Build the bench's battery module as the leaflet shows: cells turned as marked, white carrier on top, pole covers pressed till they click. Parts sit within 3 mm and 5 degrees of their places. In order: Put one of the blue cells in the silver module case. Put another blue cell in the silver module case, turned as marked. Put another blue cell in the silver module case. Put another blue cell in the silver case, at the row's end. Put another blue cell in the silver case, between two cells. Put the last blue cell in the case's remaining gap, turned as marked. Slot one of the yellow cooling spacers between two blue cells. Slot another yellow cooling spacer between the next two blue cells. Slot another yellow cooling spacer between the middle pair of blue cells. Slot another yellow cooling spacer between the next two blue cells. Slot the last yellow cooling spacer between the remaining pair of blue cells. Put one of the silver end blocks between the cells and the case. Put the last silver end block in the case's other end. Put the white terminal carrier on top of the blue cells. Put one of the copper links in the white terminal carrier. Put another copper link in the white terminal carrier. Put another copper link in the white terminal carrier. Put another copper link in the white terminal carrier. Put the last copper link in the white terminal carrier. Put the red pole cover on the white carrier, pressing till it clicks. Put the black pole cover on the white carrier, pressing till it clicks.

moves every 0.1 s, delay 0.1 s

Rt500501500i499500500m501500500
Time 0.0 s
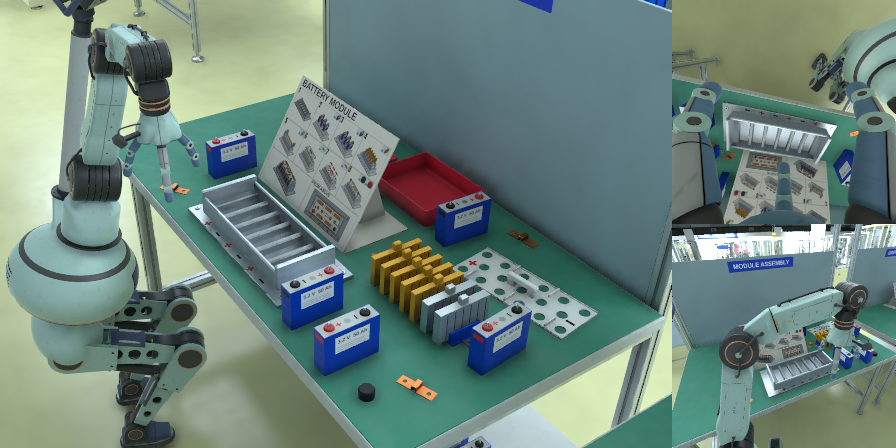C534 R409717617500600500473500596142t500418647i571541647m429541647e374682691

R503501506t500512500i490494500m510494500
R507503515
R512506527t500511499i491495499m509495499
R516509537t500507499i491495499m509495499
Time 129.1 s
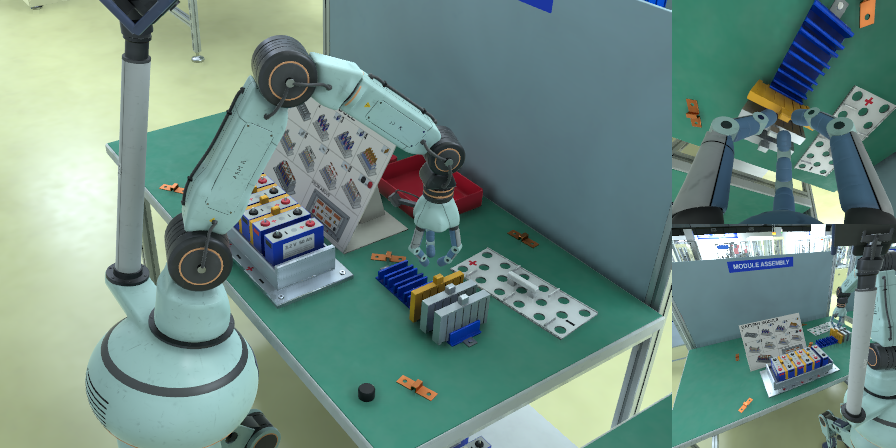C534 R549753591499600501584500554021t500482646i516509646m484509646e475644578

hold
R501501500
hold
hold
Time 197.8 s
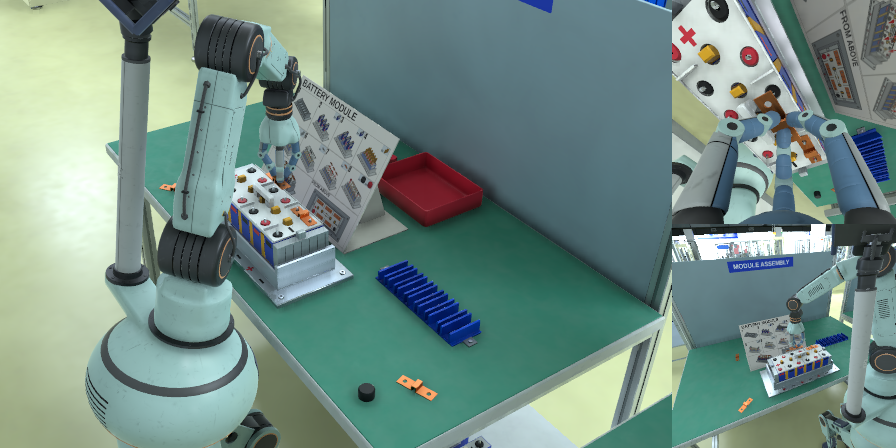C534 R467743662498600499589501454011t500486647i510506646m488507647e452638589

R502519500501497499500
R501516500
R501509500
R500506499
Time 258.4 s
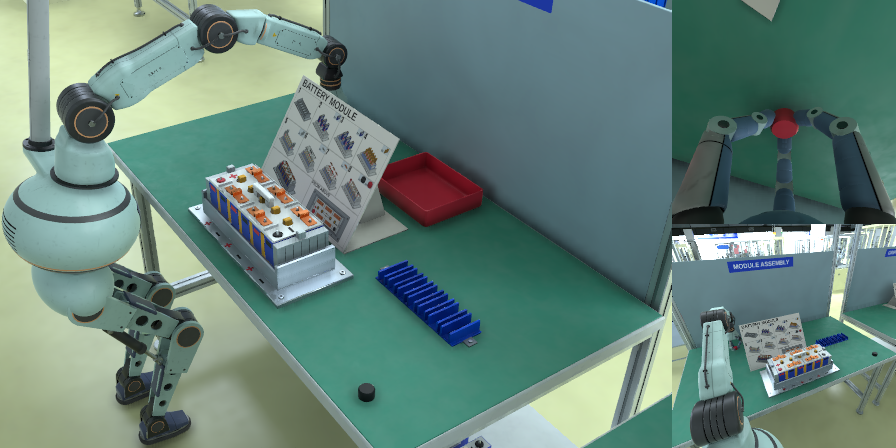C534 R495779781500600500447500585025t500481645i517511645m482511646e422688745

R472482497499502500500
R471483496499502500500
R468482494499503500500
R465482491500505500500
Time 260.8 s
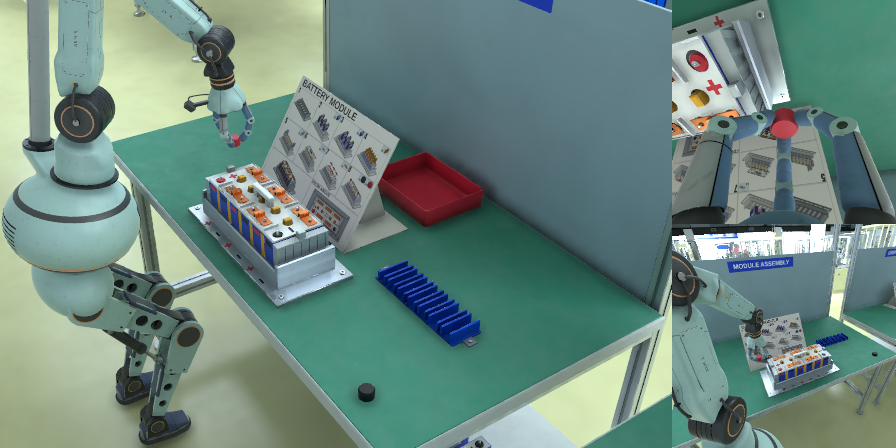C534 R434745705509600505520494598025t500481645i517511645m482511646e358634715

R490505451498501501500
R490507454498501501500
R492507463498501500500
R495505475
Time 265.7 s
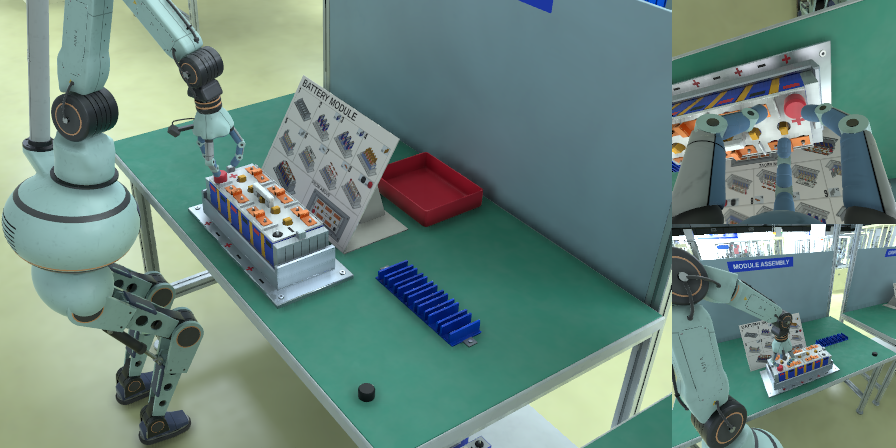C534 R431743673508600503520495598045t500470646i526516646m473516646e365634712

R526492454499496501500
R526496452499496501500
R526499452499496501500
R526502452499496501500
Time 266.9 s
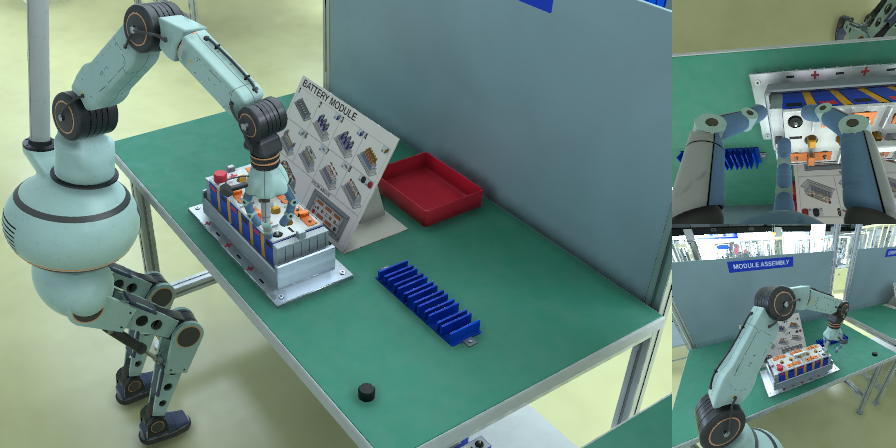C534 R463747611501600501502499600046t500469646i526516646m473516646e404662670

R520535465499497500500
R516539473499498500500
R511540481499499500500
R507534489
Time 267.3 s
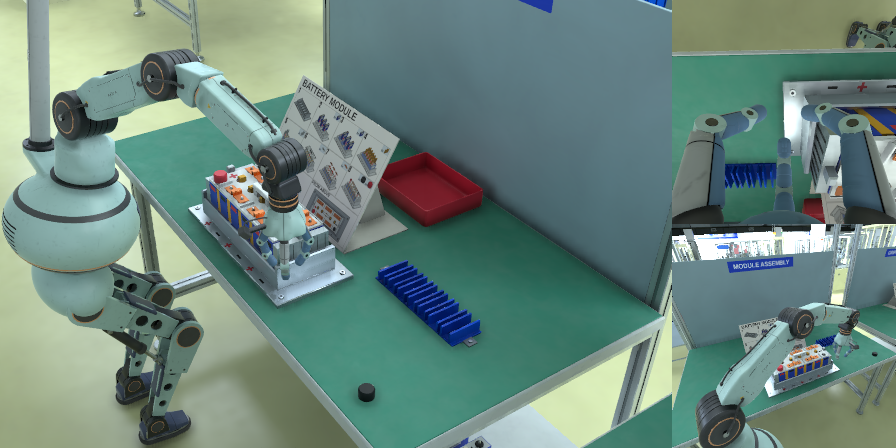C534 R471762596499600501498499600046t500469646i526516646m473516646e412682656

R504525496
R501513500
R500504500
R500500500
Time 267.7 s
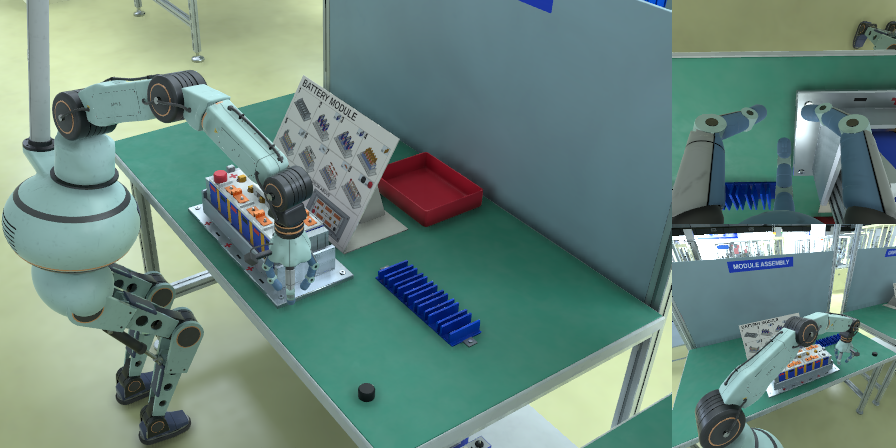C534 R473773593499600501497499600046t500469646i526516646m473516646e415690652

hold
hold
B500498500
B500494500
B499490500
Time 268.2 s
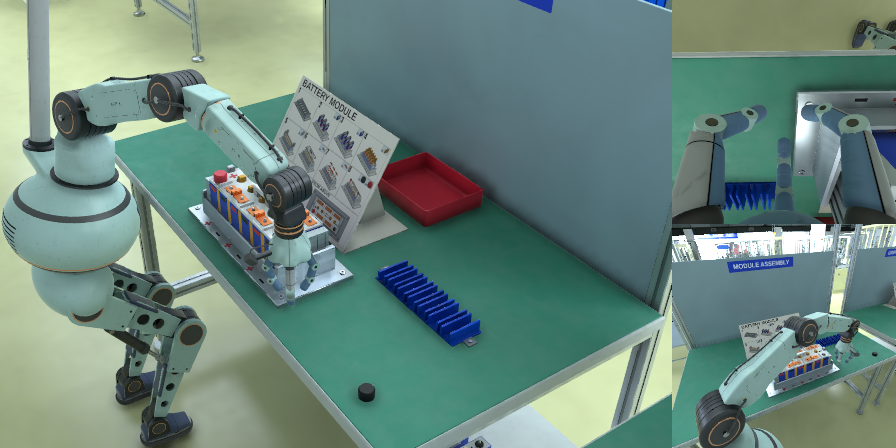C534 R473773592500600500497500600046t500469646i526516646m473516646e415690652

B499485500
B499481500
B499478500
B499475500
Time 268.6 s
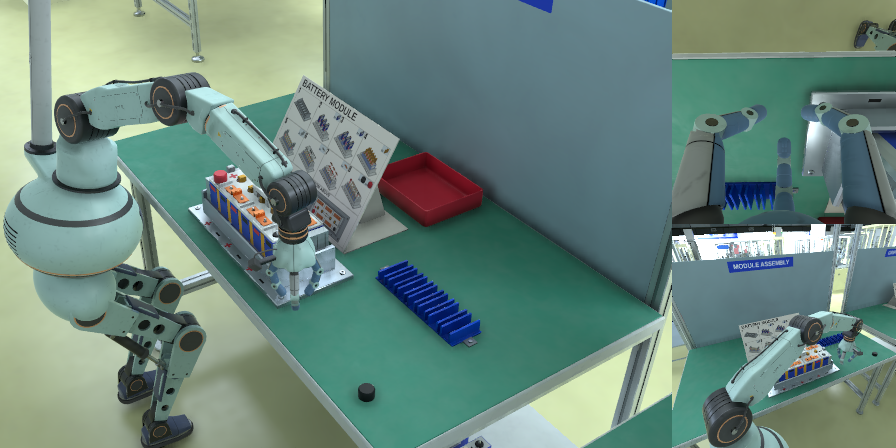C534 R476773587500600500497500600046t500469646i526516646m473516646e418690647

B499472500
B498469500
B498467500
B498465500
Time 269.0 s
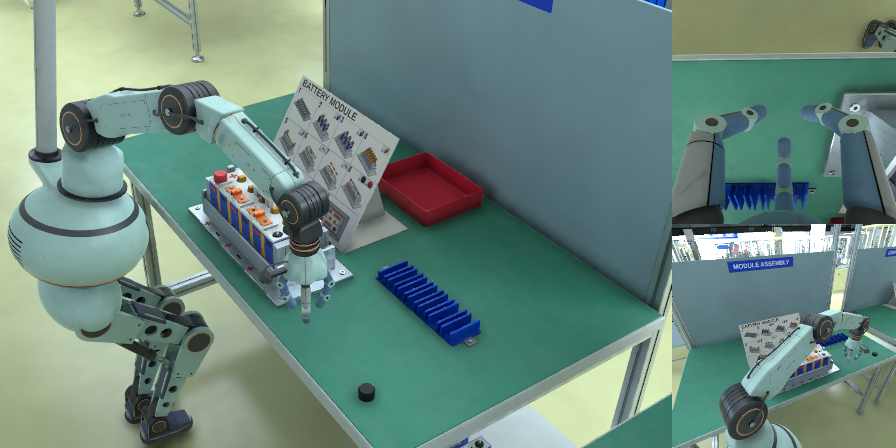C534 R482773576500600500497500600046t500469646i526516646m473516646e424690636

B498465500
B498464500
B498463500
B498463500
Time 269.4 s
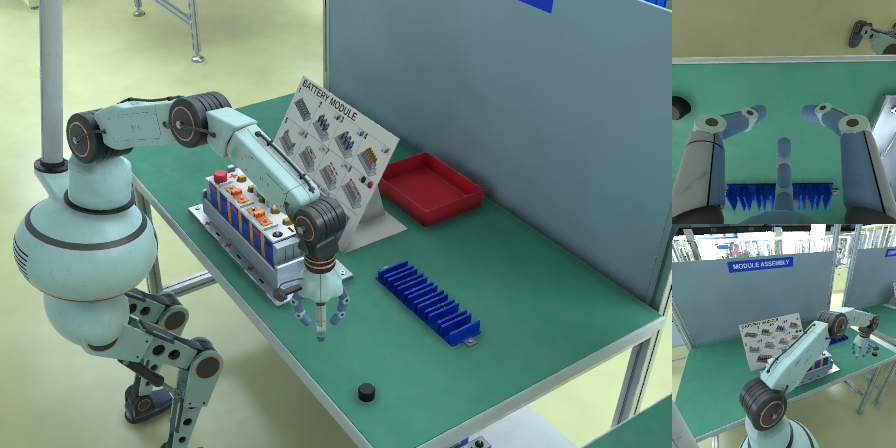C534 R490773563500600500497500600046t500469646i526516646m473516646e432690622

B498462500
B498464500
B499466500
B499469500
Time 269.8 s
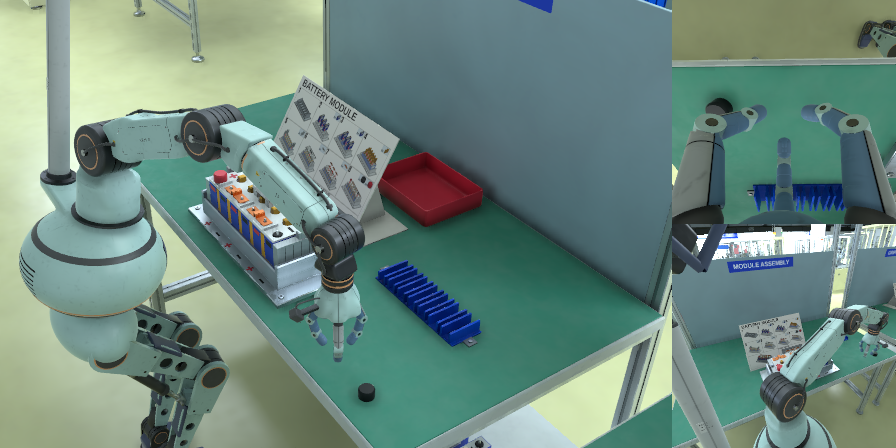C534 R498774548500600500497500600046t500469646i526516646m473516646e440690608

B498471500
B498474500
B499476500
B499480500
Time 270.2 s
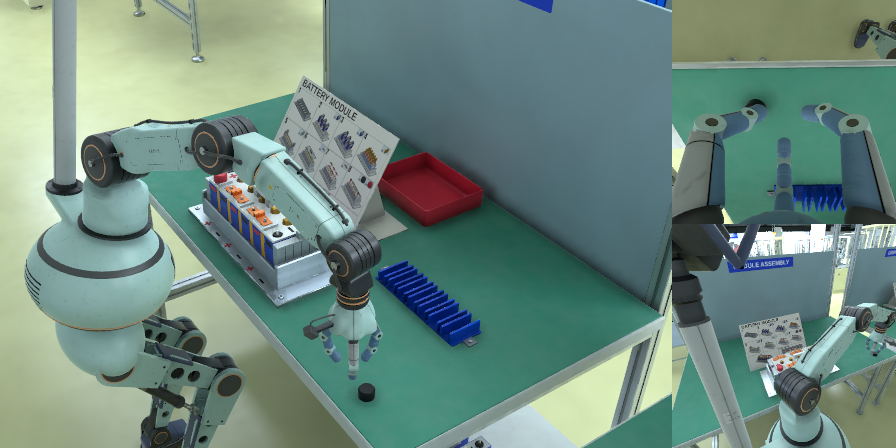C534 R505773537500600500497500600046t500469646i526516646m473516646e446690597

B499484500
B499488500
B500492500
hold
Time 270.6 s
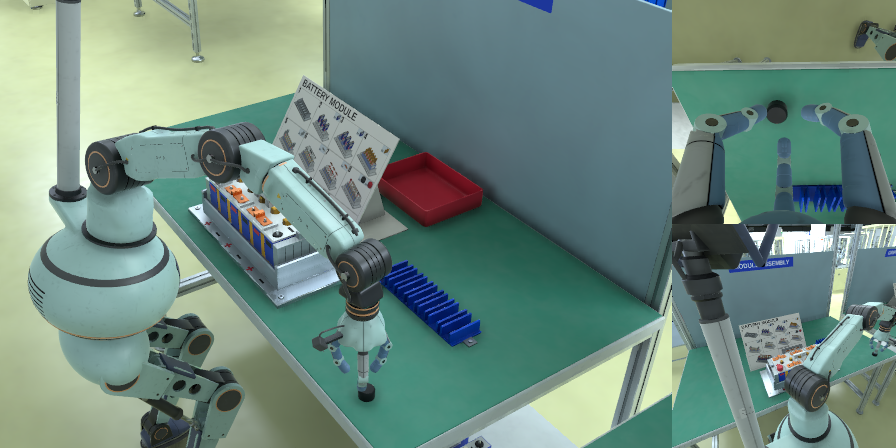C534 R508773530500600501497499600046t500469646i526516646m473516646e450690590

hold
hold
hold
hold
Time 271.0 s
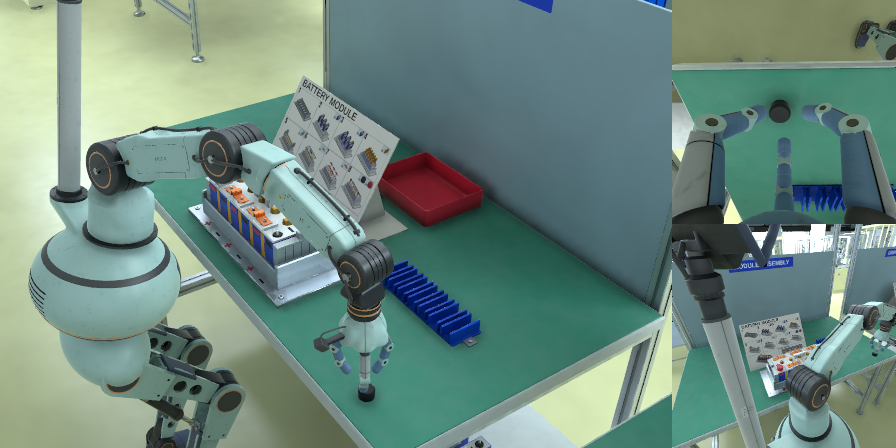C534 R509773530500600500497500600046t500469646i526516646m473516646e450690590

hold
hold
R505506500
R509512499499499500500
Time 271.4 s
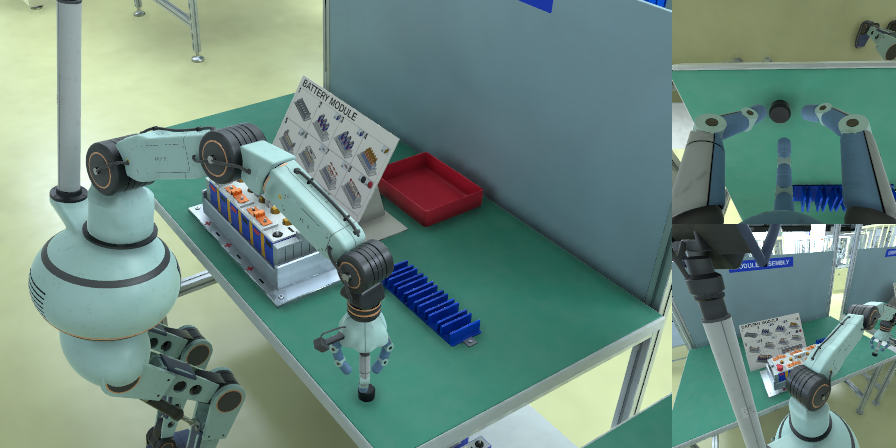C534 R509773530500600500497500600046t500469646i526516646m473516646e450690590

R506516499
R502516500500500500500
R500514500t500507498i492495497m509495497
R500511500t500503500i498498500m502498500
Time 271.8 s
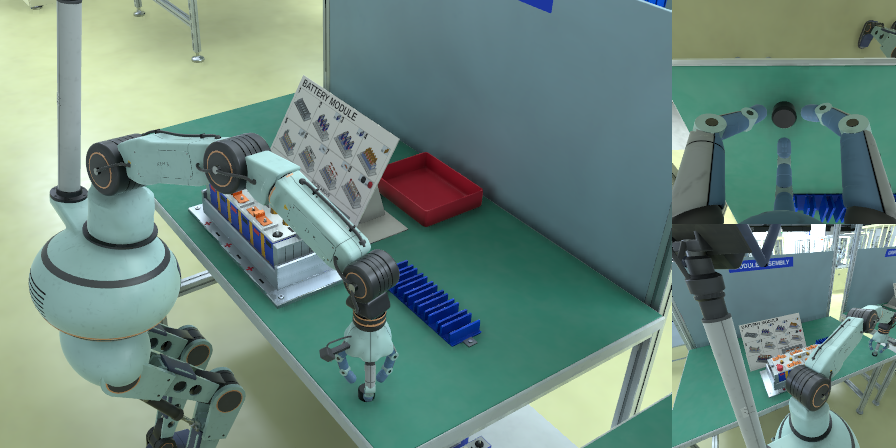C534 R511779529499600500496500600046t500469646i526516646m473516646e452695589

R500507501t500509498i488493496m512493496
Rt500498501i502501501m498501501
R500500500t500498501
Rt500502500i498499500m503498500
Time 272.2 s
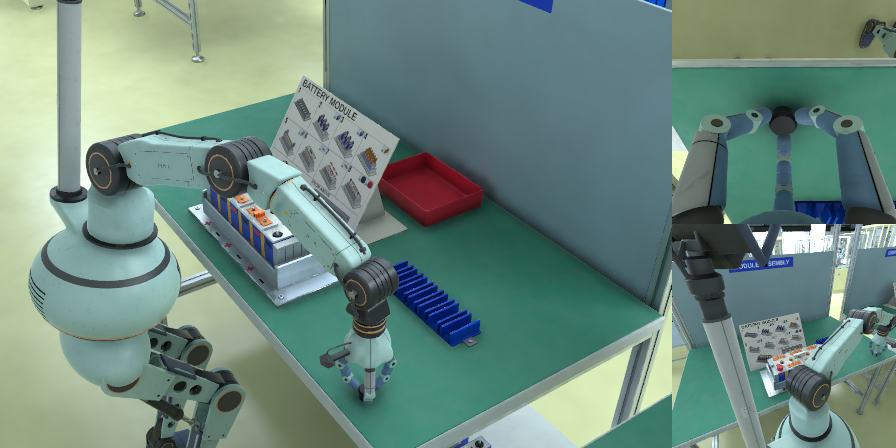C534 R511783530499600500497500600031t500475645i520511645m480511645e452696589

Rt500517493i480488490m520488490
Rt500528486i467481478m533481478
Rt500501500i499500500m501499500
Rt500513495i486492493m515491492
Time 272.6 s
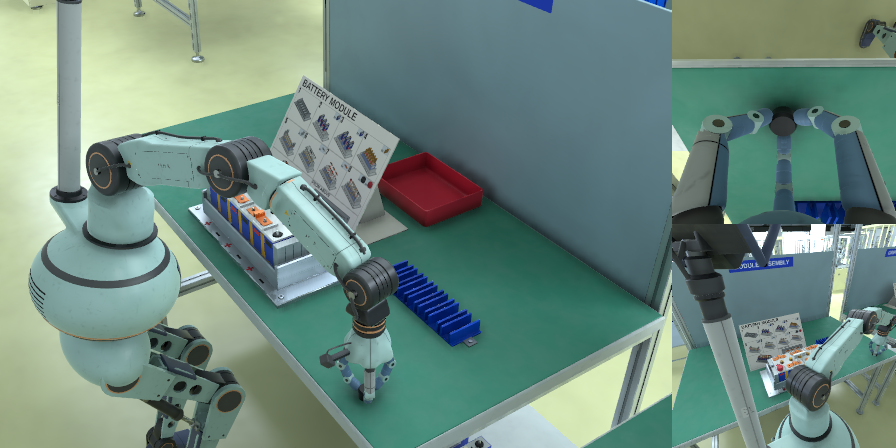C534 R511783530499600500497500600027t500477645i518510644m482510644e452696589

Rt500524488i473485482m528484481
Rt500530483i467481475m534480474
Rt500528483
hold
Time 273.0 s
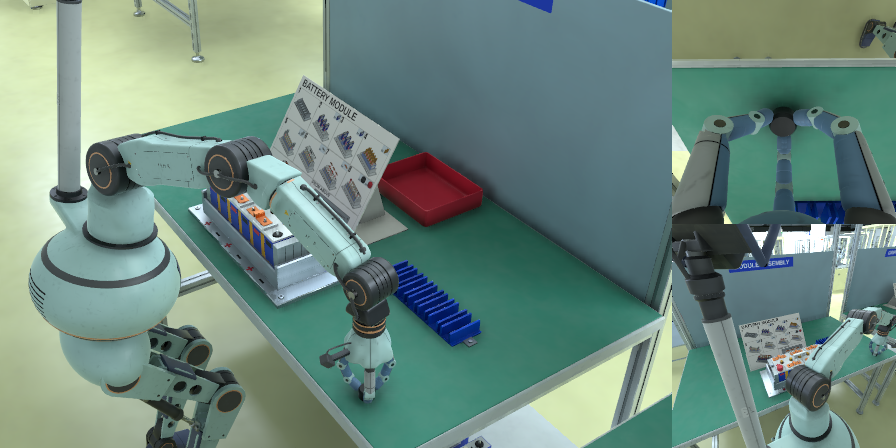C534 R511783530499600500497500600026t500478645i517510644m482511645e452696589

Rm533480474
Rt500527484
R500498500
R499490501
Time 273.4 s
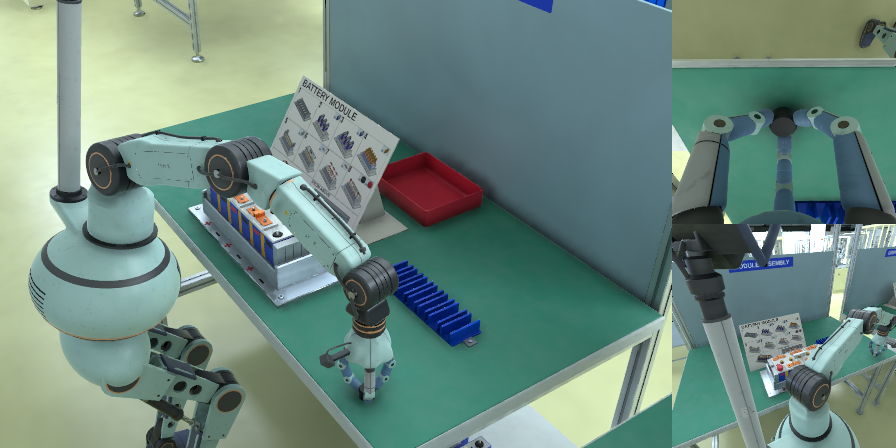C534 R511783530499600500497500600026t500478645i517511644m482511645e452696589

R498481504
R493474514500499500500
R487470526500497500500
R482470536500497500500
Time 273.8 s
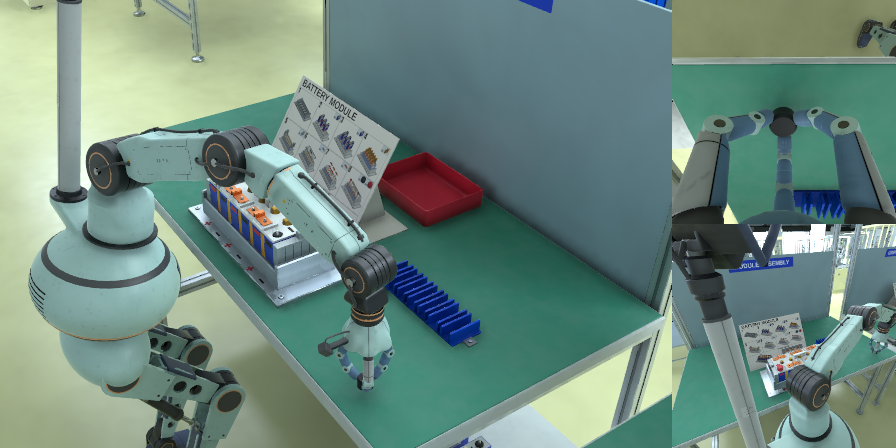C534 R510776532500600500496500600026t500478645i517511644m482511645e451689591

R479473540500497500500
R477475543500496500500
R477478545501496501500
R477480545501496501500
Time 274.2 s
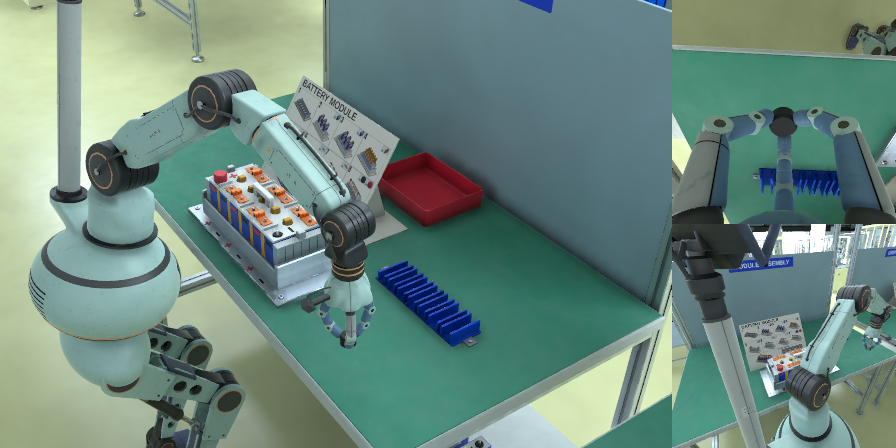C534 R501764550501600499491501600026t500478645i517511644m482511645e444666606

R477482545500496501500
R477483546500496501500
R477484546501496501500
R476485546501496500500
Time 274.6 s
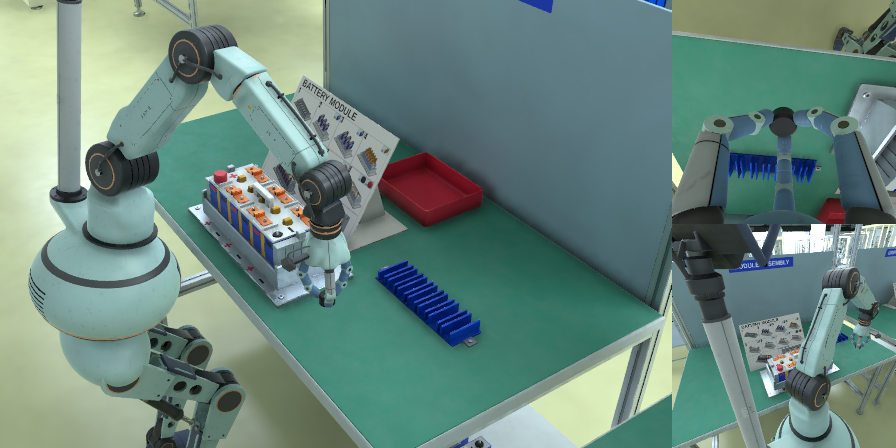C534 R491755570501600499485502599026t500478645i517511644m482511645e434651621

R476486547501496500500
R476486548501495501500
R476488547501495501500
R476490547501496501500
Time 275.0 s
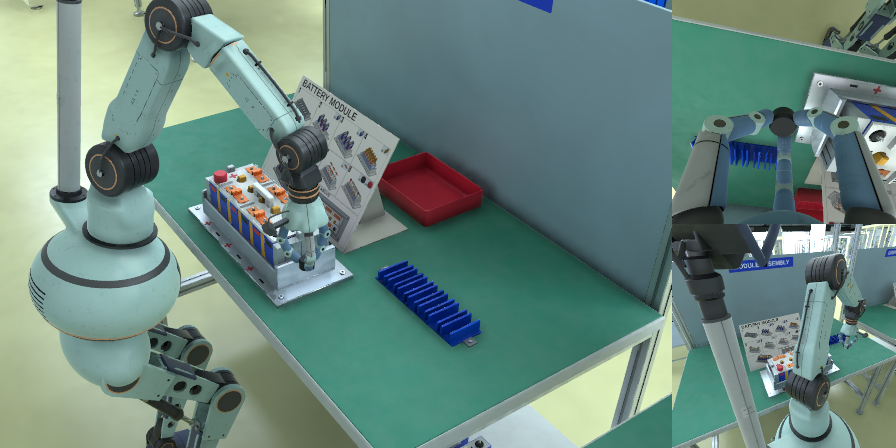C534 R481749591501600499478501598026t500478645i517511644m482511645e421641636

R476491548500496500500
R478494545500496500500
R480497541501496501500
R485503531m533479473
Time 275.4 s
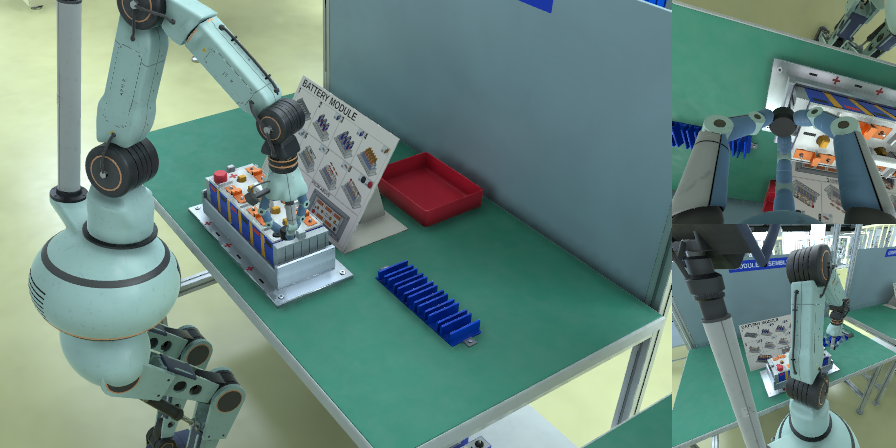C534 R472746609502600498473502596026t500478645i517511644m482511645e406636647

R490507520501498500500
R495505510501499500500
hold
hold
